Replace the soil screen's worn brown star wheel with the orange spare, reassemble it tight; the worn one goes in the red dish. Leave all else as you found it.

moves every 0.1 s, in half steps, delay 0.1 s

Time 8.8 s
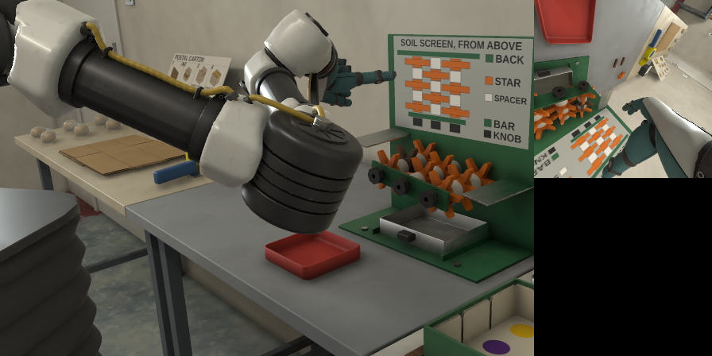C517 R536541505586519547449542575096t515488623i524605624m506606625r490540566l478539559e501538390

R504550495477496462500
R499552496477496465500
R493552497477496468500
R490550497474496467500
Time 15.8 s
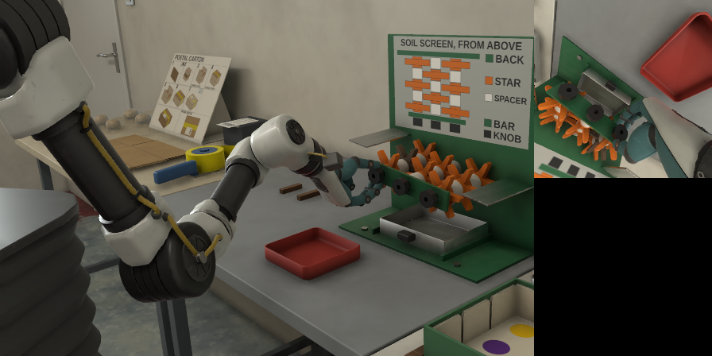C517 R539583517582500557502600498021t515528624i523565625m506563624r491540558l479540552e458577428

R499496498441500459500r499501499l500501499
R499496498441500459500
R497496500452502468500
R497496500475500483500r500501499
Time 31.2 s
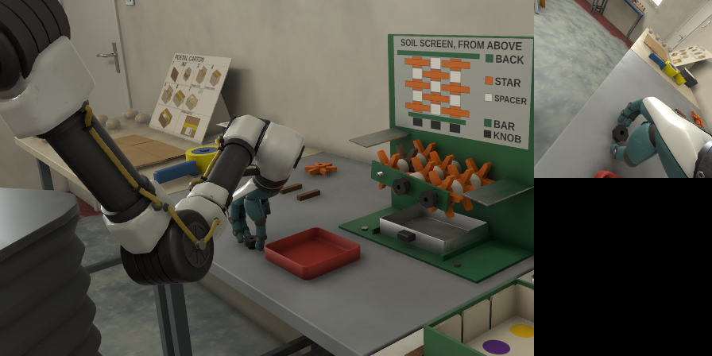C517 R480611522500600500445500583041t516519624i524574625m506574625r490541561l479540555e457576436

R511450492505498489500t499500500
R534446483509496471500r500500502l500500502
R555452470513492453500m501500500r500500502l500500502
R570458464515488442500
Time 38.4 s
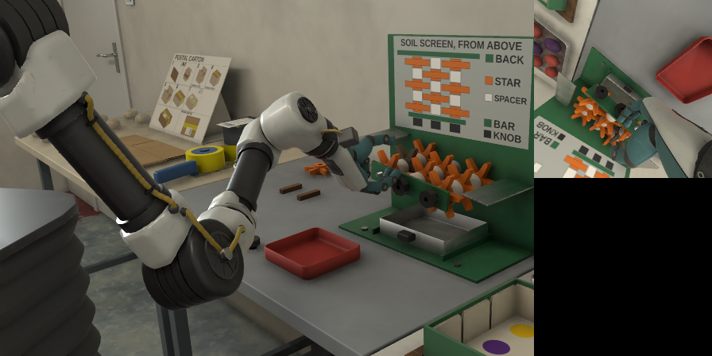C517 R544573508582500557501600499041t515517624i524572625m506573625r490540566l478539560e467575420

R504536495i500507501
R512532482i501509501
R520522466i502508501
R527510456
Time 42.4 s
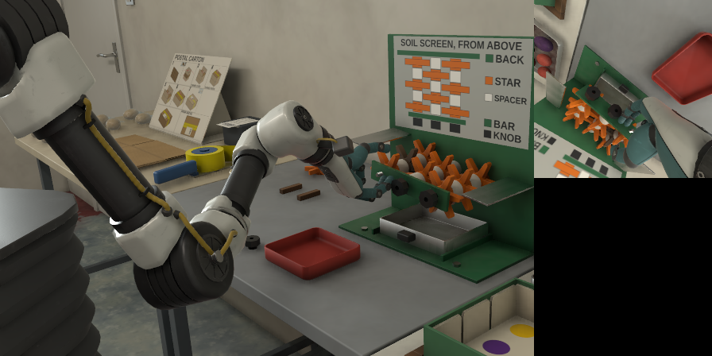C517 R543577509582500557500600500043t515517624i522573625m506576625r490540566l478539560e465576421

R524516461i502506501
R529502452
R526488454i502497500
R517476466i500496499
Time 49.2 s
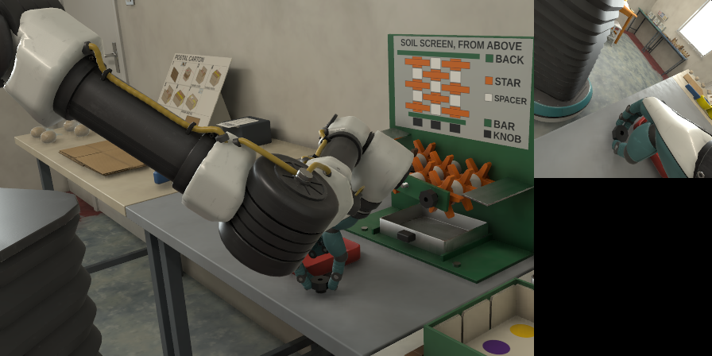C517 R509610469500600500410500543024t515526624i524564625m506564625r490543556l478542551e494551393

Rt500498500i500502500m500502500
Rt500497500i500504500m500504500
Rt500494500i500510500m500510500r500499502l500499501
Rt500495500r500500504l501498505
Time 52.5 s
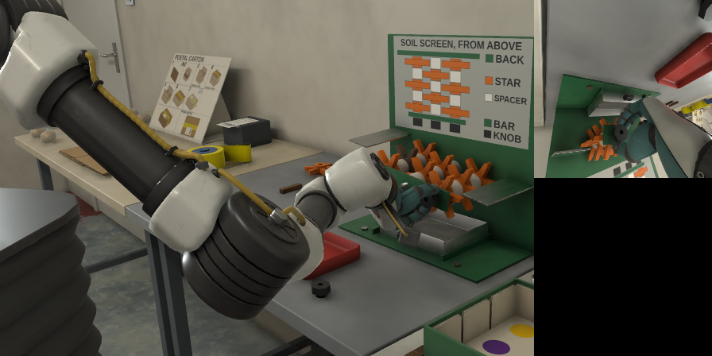C517 R557586491582500557466580549024t515527624i524566625m506565626r490540566l478539559e486557385

R497498500489500491500r500500497l501501497
R496498501468500476500t509550469i497470487m500474486r500500497l501501497
R496498501450500465500m501475486r500500497
R497498500442502461500i499469486r500500497l500500498
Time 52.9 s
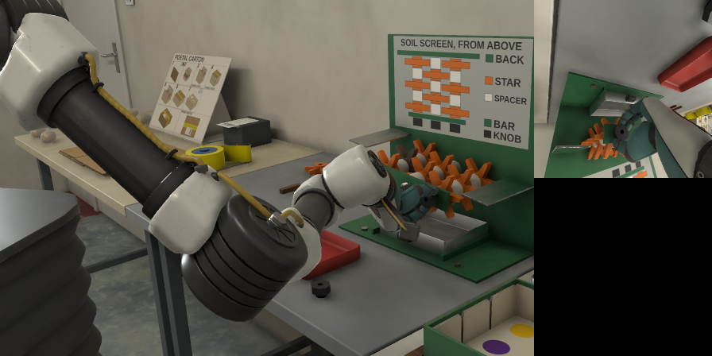C517 R557586491582500557471586541021t516529624i521567625m504563625r490540561l479540555e485559387

R499498498439502460500
R499498498439500460500t505550469m500476487r500501497l500500498
R499498498441500459500
R498498497441500459500
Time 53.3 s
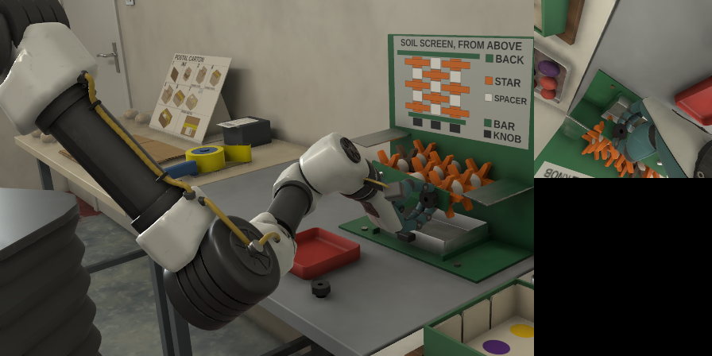C517 R557586492582500557498600503020t517529624i522566625m505563625r490540558l479540553e478568398

R498498497441500459500t505550469r499501499l500501499
R500496497441500459500
R499496498454500467500
R499496498474502482500i497470487m498475486r500502499l500501499
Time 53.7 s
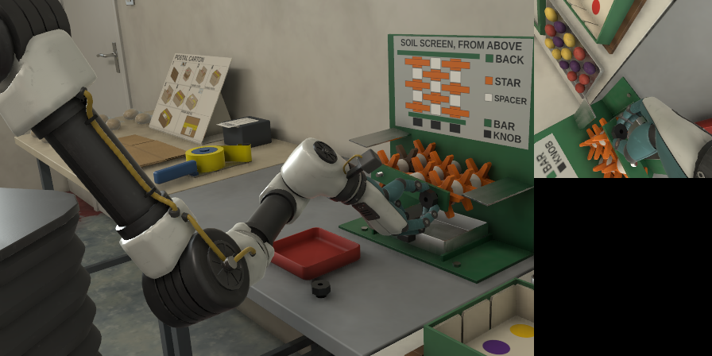C517 R557586492582501558525590463021t515529624i523566625m506563625r490541557l478541552e469575410

Rt506548472i497472488m498476487
Ri497471488
Rt506550469i498470487m498475486
R499494498503500500500t504541480i498477491m498480490
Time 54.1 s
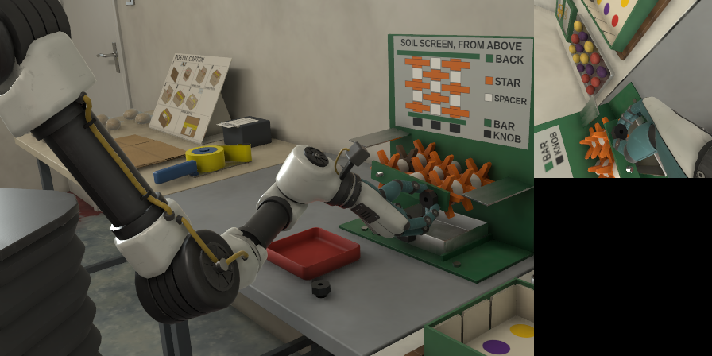C517 R557587492582501557532582453021t515529624i522565625m508563625r490543556l478542551e467576413

R498494497504500502500t503515496i496492498m499493498
R498494497507500503500t505498500i495503500m500501500
R499494498507500503500t505497500i498505500m499502500
R499494498512498506500t504496500i498506500m500504500
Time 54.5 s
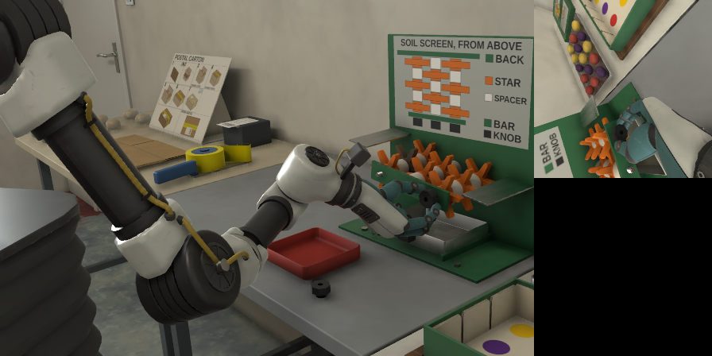C517 R557587491582501557531584454023t511527624i523566625m507565626r490543556l478542551e467576413

R497492500531498519500t503487500i500515500m500513499r500498504l500499504
R496490498551500533500t502487500i501511500m499514499r500499504l500499503
R496490498560500543500t500494500i502503500m499508500r500498507l501498505
R494490502559500541500t500501500m499500500r500500504l500500503
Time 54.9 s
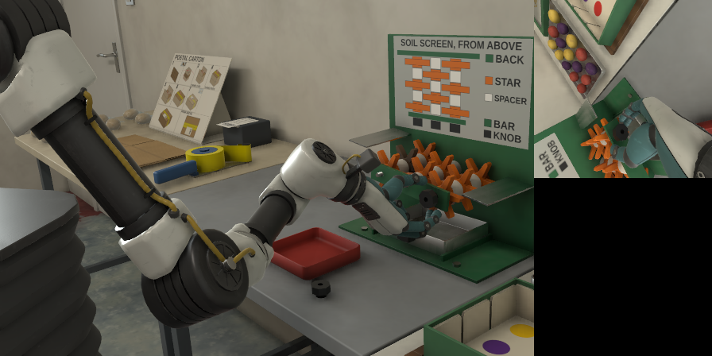C517 R557586491582500557520594472048t515515624i521579625m507577625r490542559l478541553e471574408

R482488520540500528500r500500503l500500503
R471482535i501499500m500498500r500500502l500500502
R471470538r500500502
R479460530l501500501
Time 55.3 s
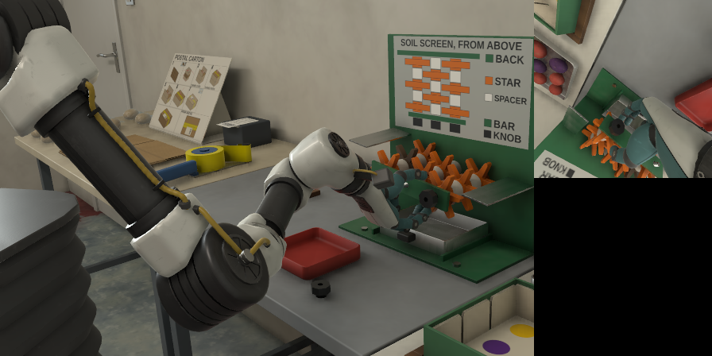C517 R554584494582500557500600500046t515516624i523577626m506577625r490541564l478540557e475571403

R494470509r500499501l501500501
R504486492r500499501
R510506483l500499501
R509518481
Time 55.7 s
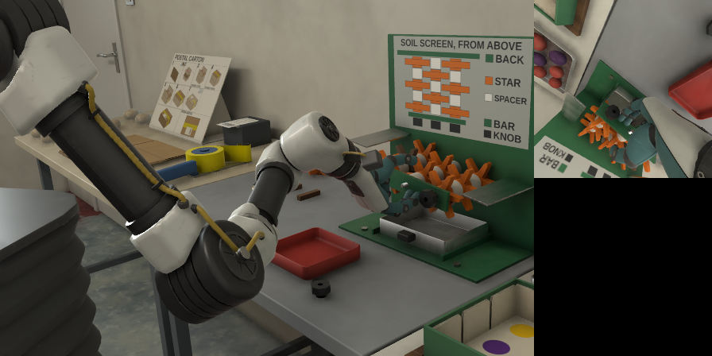C517 R552579497582500557500600499046t515516624i524577625m506577625r490540565l479540559e475571406

R515520472500500500500
R525514460i502503500
R533500449i502501500
R529486452i502497500
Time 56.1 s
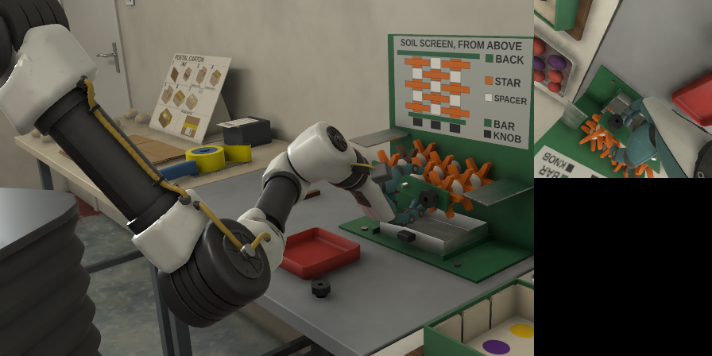C517 R555583493582500557499600500048t515516624i523580626m506577625r490540566l478539559e477569400

R520474466i501497500
R509466481i500499500m501494499
R499462496m500493499
R493460507m499492499
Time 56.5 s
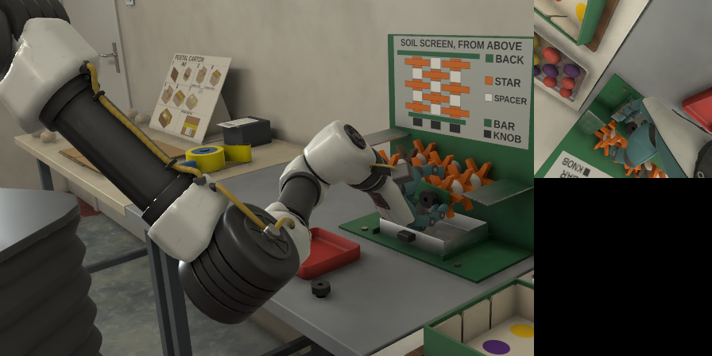C517 R560580485582500557500600500049t515516624i524577626m507582626r490540566l478539559e484561391

R482464526m499491499
R469472542m498493499
R463490554
R467512553
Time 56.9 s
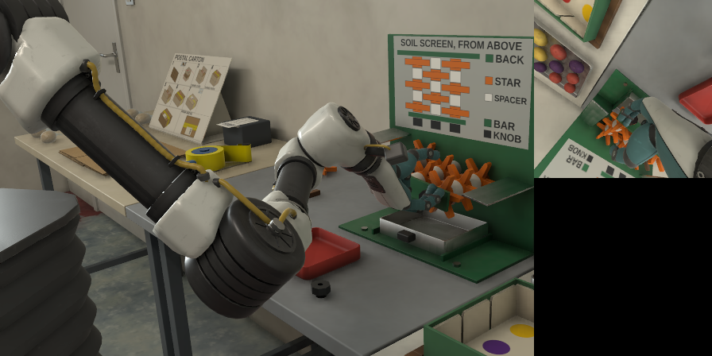C517 R557574488582500557500600499043t515516624i524577625m508571624r490540566l478539559e484562394

R478526538m500504501
R488536518
R498538501i500506500m500504500
R507536490i500507501m500502500
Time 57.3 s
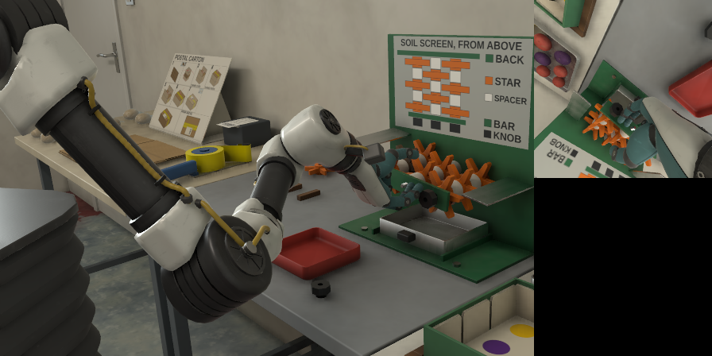C517 R552577496582500557500600500042t515516624i523572625m506575625r490540566l478539559e476570404

R517526473i501508501
R525516460i502507501
R531502451i502503500
R528490453i502498500
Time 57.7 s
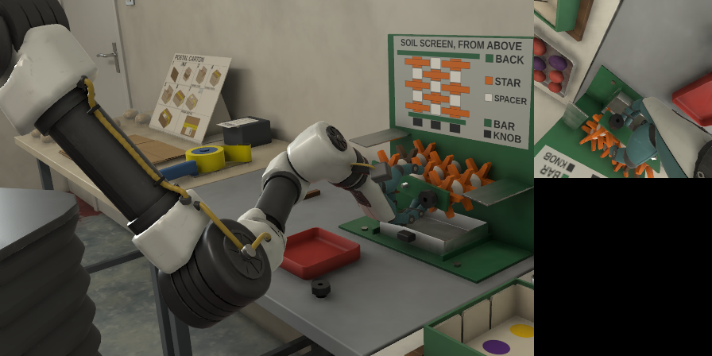C517 R555583493582500557499600500048t515516624i522583626m506577625r490540566l478539559e477569400

R518476467i501497499
R510466480i500496500m501494499
R501460494m501492499
R492460506m500491498
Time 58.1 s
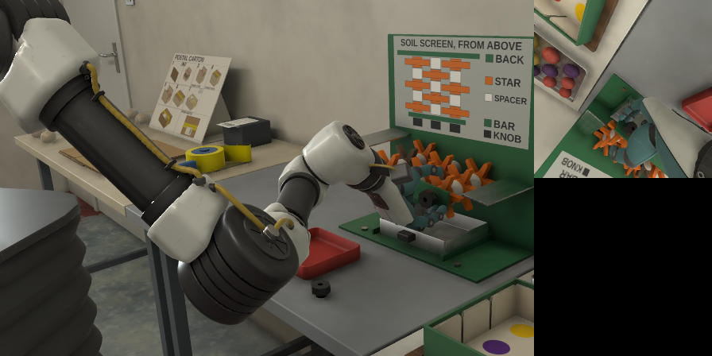C517 R560580486582500557500600500050t515516624i524579625m507583626r490540566l478539559e484561391

R480466524m499490498
R469472542m498492498
R463490554
R467512553m498501501
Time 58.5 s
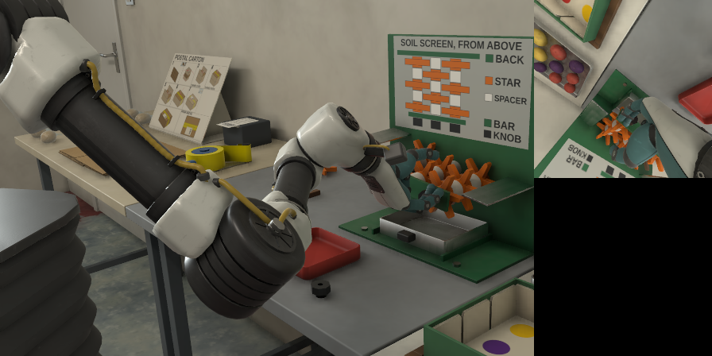C517 R557573488582500557501600499043t515516624i524577626m508571623r490540566l478539559e484562394

R477528536m499504502
R488536518i500504500m500505501
R500538500i500506500
R508534487
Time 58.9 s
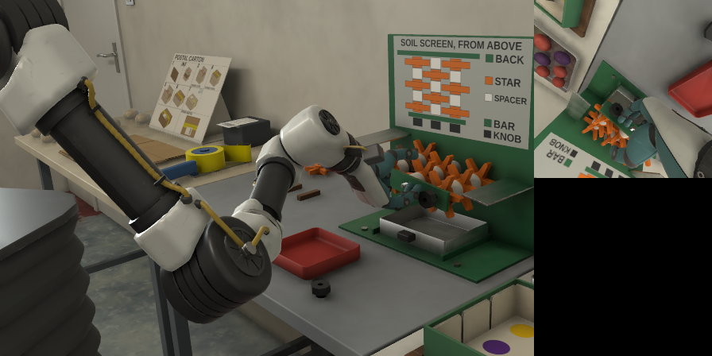C517 R552577496582500557500600500043t515516624i523573625m506575625r490540566l478539559e476570404

R516526471i501507500
R522516462i502506500
R519506469
Ri502497500
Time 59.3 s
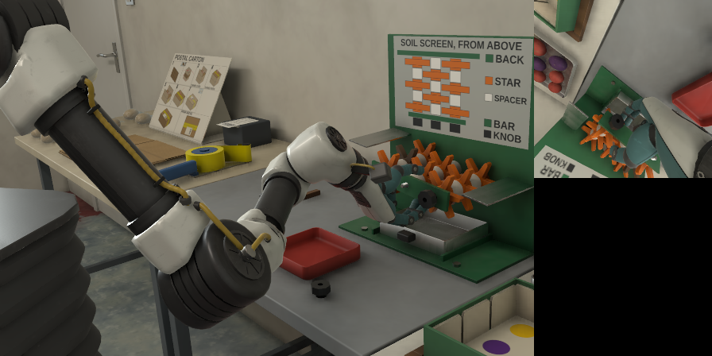C517 R555583493582500557500600500048t515517624i522582625m506576625r490540566l478539559e477569400

Ri501496500
Ri501496500m501498500
Ri500495500
R505494489
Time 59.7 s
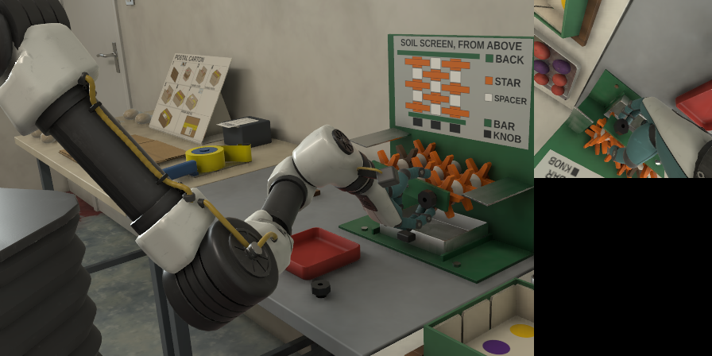C517 R556583491582500557500600500049t515516624i525581625m506579625r490540566l478539559e478568398

R515488472i499495500m501497500
R520480466i499495500
R517470473i499498500m501494499
R506464488i499501500m500491499
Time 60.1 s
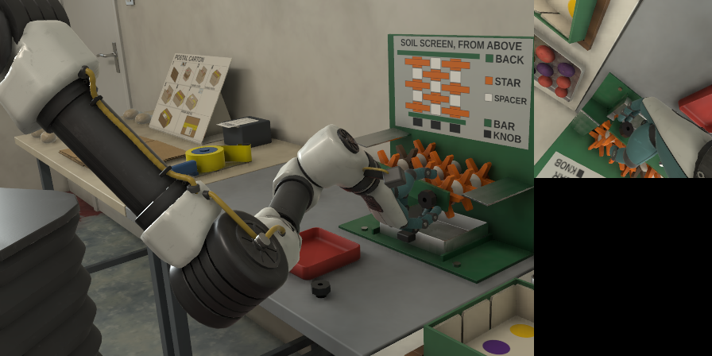C517 R558582487582500557500600500048t515516624i524576625m507582626r490540566l478539559e482564393

R497460500
R487462517m499491498
R476468535m498493498
R466482549m498494499
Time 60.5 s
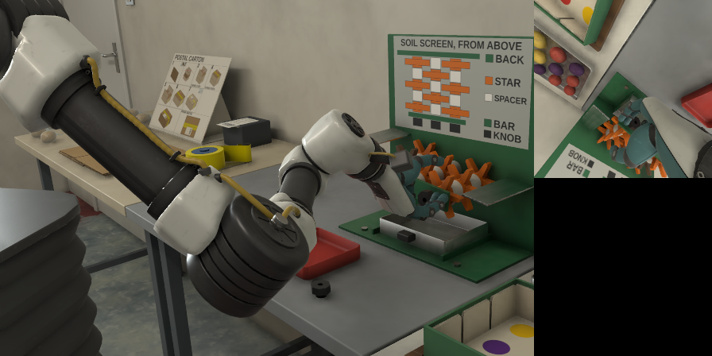C517 R559576485582500557500600499045t515516624i524576625m508577625r490540566l478539559e486559391

R463502559m497499500
R472522550m498503501
R484534529m499505501
R496538508i500506501m500505501
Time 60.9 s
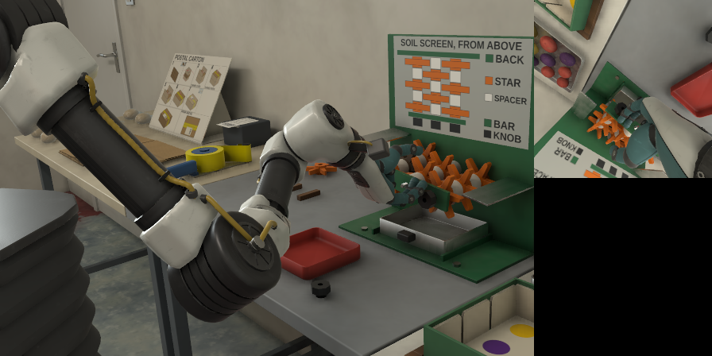C517 R553574495582500557500600500041t515516624i523572625m506571624r490540566l478539559e478568402

R503536493i501507501m501504501
R512530479i502508501
R521522468i502507500
R529512455i503505500
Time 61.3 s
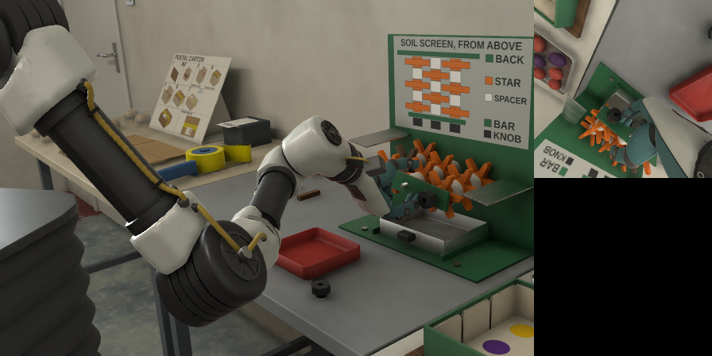C517 R553581496582500557500600501045t515516624i522576625m506577625r490540566l478539559e476570403

R531496451
R522482459i501496500
R513472473i499496500m501495499
R503464488m500493498
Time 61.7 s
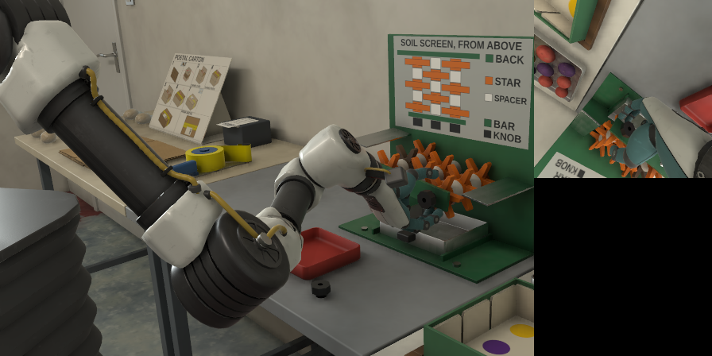C517 R559582487582500557500600500050t515516624i525581625m506583626r490540566l478539559e482564393

R496460498i499498500m500491498
R486462515m499490498
R473468534
R466482549m498494499
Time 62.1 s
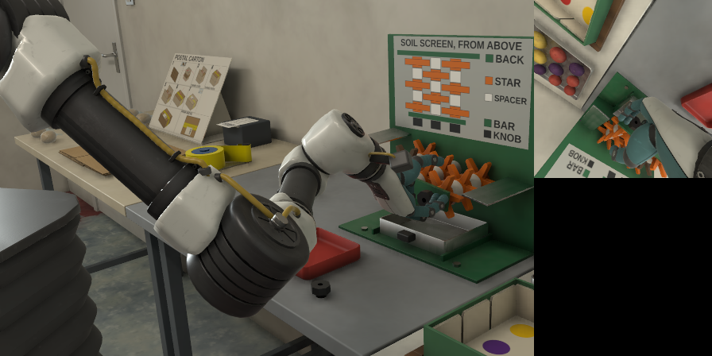C517 R559576485582500557500600499047t515516624i524577625m508578625r490540566l478539559e486559390

R462500560
R472522550m498502501
R482534530m499504501
R495538506m500505501
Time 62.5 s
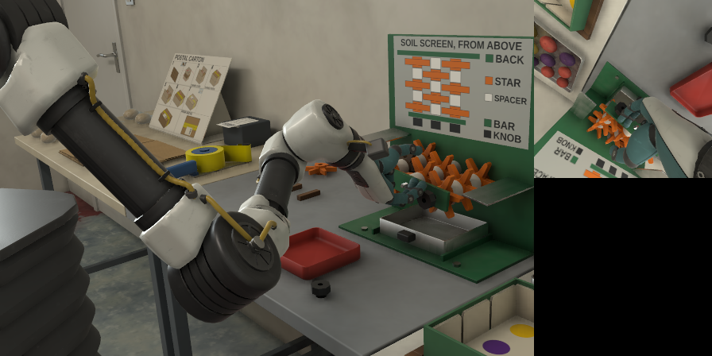C517 R553574495582500557500600500042t515516624i523574625m506572624r490540566l478539559e478569402

R503534490i501503500
R509524479i501503500
R520514466
R518512467
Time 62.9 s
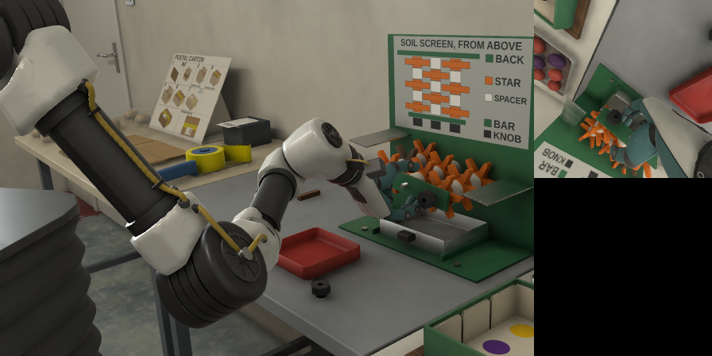C517 R553582495582500557500600500047t515516624i523580625m506576625r490540566l478539559e475571402

R509520481i501495500
R501520494513500508500
R497512500535500524500i500498500
R497500500550500535500t500504500i499495500m500495500
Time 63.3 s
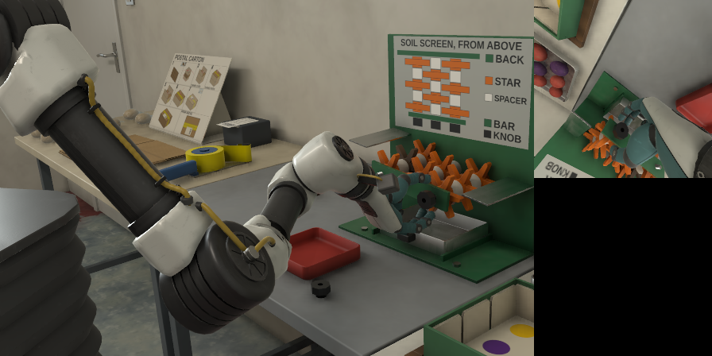C517 R556586491582500557498600503046t515516624i525577625m506577625r490540566l478539559e477568397

R499498498554500537500i499495500
R499496498544500530500t500504500i500495500m500495500
R497496500526500518500t499503500i500495500m500495500
R497496502499500498500t499503500i500495500m500495500
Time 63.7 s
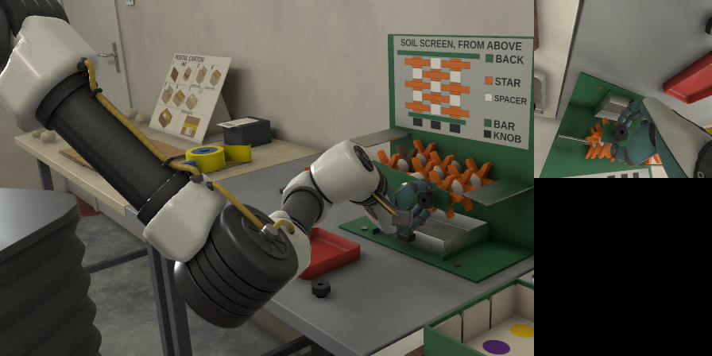C517 R556586490582500557476591535037t516520624i524572625m506572625r490540566l478539559e484560387

R497496502466498477500t500503500i500495500m500495500
R497498502446498463500t500504500i500495500m500495500
R497496502438500458500t500504500i500495500m500495500
R497496500436500455500t500504500i499500500m500501500
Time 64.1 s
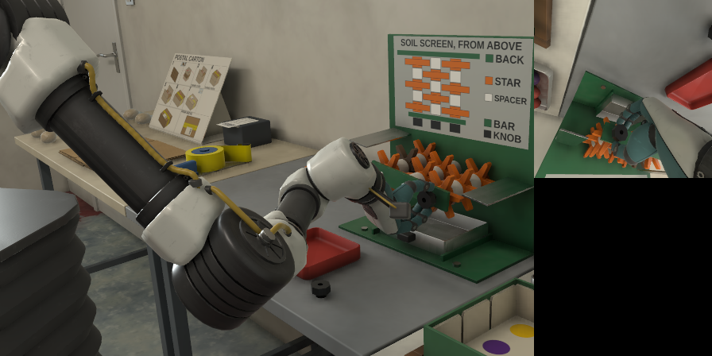C517 R556586490582500557486597521028t515524624i524567626m506567625r490540566l478539559e482564391

R497496500436500455500t500504499i499497499m500498499
R497496500436502455500t501511497i499493498m500493497r500500498l501501498
R498496501436502455500t502518495i499488497m500489496r500500497
R496496501450500465500t502520495i499488497m500489496r500500497l501500497
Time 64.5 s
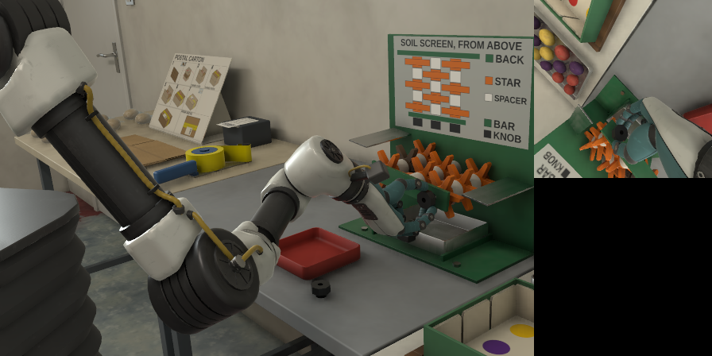C517 R556586490582500557516596477025t515526624i524565626m506566625r490540565l479539559e471573405

R493496497470500479500m499489496r500500497l500500498
R492496496t501520494r500500497l500500498
Rr500500497l500500498
Rr500500497l501501498
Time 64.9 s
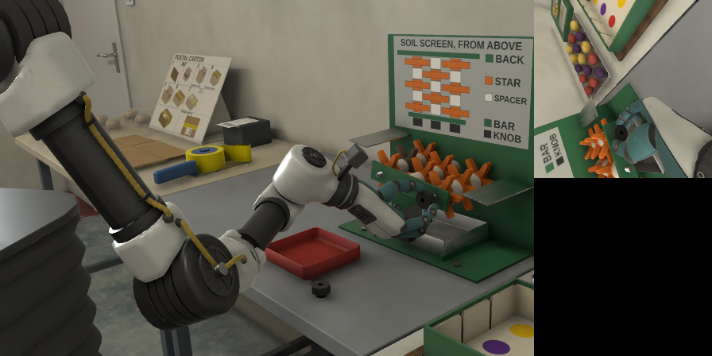C517 R555586490582501557531584455023t515527624i525564626m506565625r490540561l479540556e466576410

hold
Rt502519494i498489496r500501498l500501498
R494496499
R482496498505504504500
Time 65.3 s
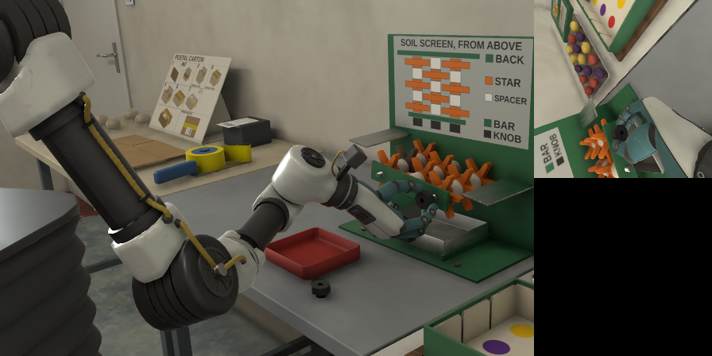C517 R555586490582500557531584455023t515527624i525564626m506565625r490540558l479541553e466576410

R464498499513510511500r499501499l500501499
R451500514525518524500
R445502530535526534500
R446502544540532542500t502520494r500501499l500500499
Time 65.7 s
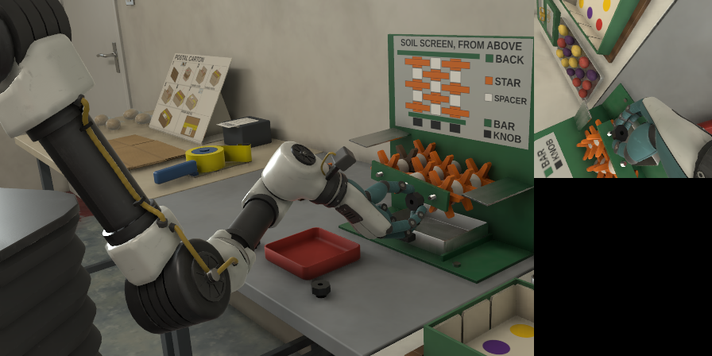C517 R549587490585503552521590461023t515526624i524564625m506565625r490541557l478542552e463578412

R446504549543536546500
R449504552541538547500
R450504551540538548500
R450502551538538549500
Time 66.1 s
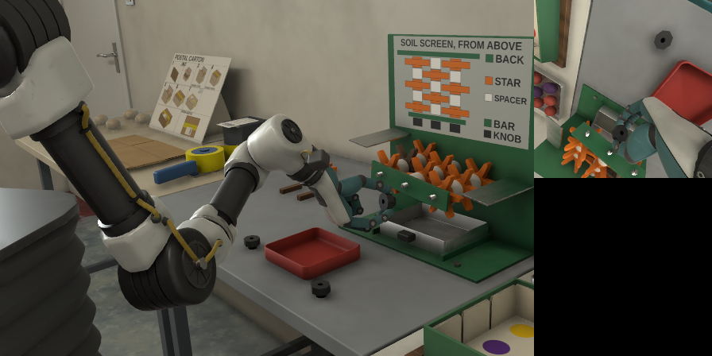C517 R539589499593518533486598488023t515526624i524564625m506565625r490542556l478542551e458578426

R450502551538540549500
R451504552535540551500
R453506551532540551500
R454504553529540553500
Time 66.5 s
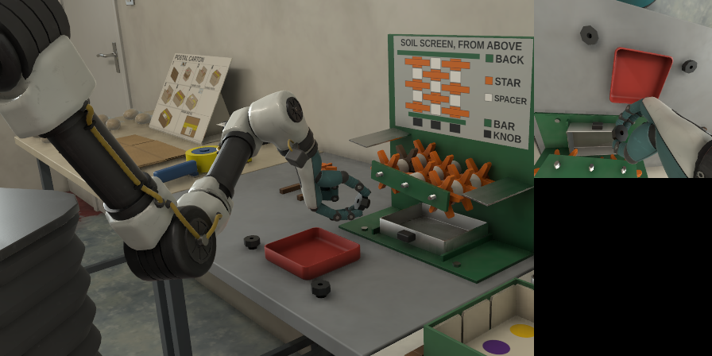C517 R529591508589544515454586520023t515526624i524564625m506565625r490542556l478542551e458574438

R456506552527540554500
R456506552524540557500
R457510550522538558500
R459510552519538558500
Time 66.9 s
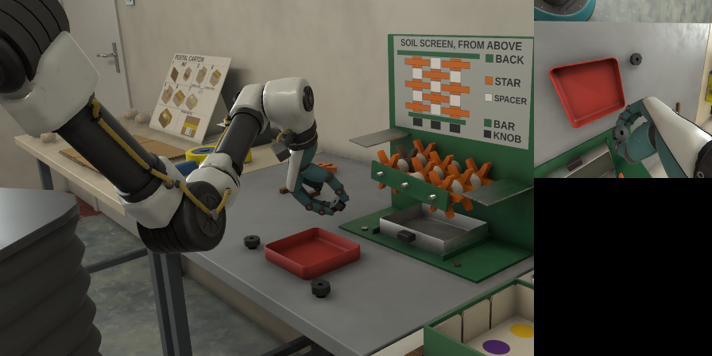C517 R520594519569572503436559549023t515526624i524564625m506565625r490542556l478542551e462569447

R460512551517536557500
R462516550513534559500
R462522547512532558500
R464526543509528553500
